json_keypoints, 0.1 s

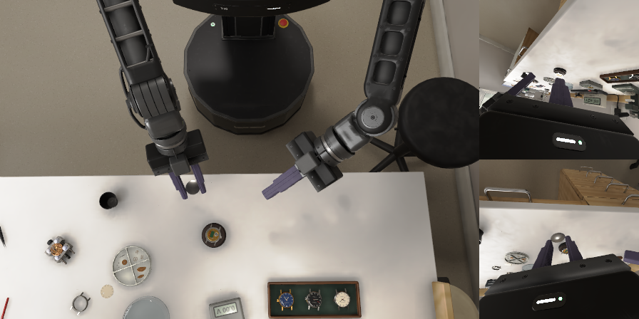R 696 -143 64, 48 15 -87, -30 96 0, 31. L 710 25 97, 42 -69 -58, 85 52 0, 0. Camera 828 -31 881, -23 -1 -97, 1 100 -1
{"right": {"points": [639.3, -160.6, 167.7, 704.0, -166.9, 63.7, 688.9, -118.4, 63.8]}, "left": {"points": [659.2, 108.5, 167.2, 718.6, 30.6, 97.0, 701.5, 20.2, 97.1]}}

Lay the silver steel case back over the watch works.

{"right": {"points": [678.7, -144.0, 176.5, 742.9, -148.5, 72.5, 729.1, -103.8, 72.6]}, "left": {"points": [678.7, 102.6, 166.6, 740.7, 26.5, 96.8, 723.7, 15.4, 96.8]}}
